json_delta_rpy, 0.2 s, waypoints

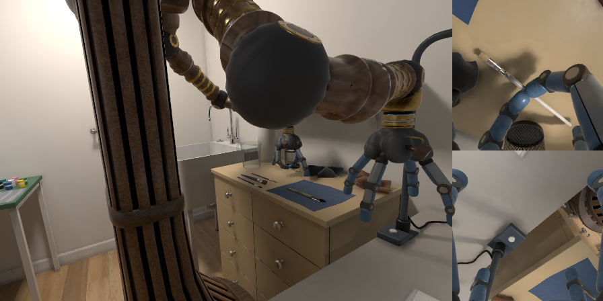R 369 -524 247, 0 0 -100, 0 100 0, 195, tips 0 -110 179, 109 0 179, 0 109 179, -110 0 179. L 587 33 175, 0 0 -100, -100 10 0, 0, tips 0 9 162, 128 0 170, 0 -10 162, -127 0 171. Base. Camera -218 -781 494, 48 86 -18, 86 -50 -7

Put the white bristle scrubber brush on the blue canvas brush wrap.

{"right": {"position": {"x": -0.3, "y": -0.3, "z": 0.1}, "rotation": {"roll": -0.1, "pitch": 0.0, "yaw": 0.0}, "thumb": {"thumb_x": 0.0, "thumb_y": 0.1, "thumb_z": 0.1}, "ring": {"ring_x": 0.0, "ring_y": 0.1, "ring_z": 0.0}}, "left": {"position": {"x": -7.5, "y": -13.0, "z": 5.0}, "thumb": {"thumb_x": 0.0, "thumb_y": -1.5, "thumb_z": -2.2}, "index": {"index_x": 5.0, "index_y": 0.0, "index_z": -3.5}, "middle": {"middle_x": 0.0, "middle_y": 3.3, "middle_z": -3.2}, "ring": {"ring_x": -3.5, "ring_y": 0.0, "ring_z": -2.5}}}
